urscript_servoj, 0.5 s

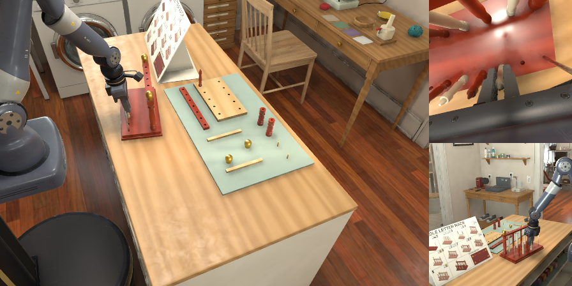R joints -25 36 108 -11 29 46, 420 149 71, 15 -3 -99, -20 -98 0, 12. Torso joints 575. Base. Camera 288 -871 891, 31 63 -71, 91 -40 4
servoj([-0.4447, 0.6287, 1.8918, -0.1964, 0.5032, 0.8116])
rq_move(227)
set_torso([0.575])
set_base([0.000, 0.000, 0.0000])

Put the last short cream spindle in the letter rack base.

servoj([-0.4466, 0.6295, 1.8913, -0.1977, 0.5040, 0.8146])
rq_move(197)
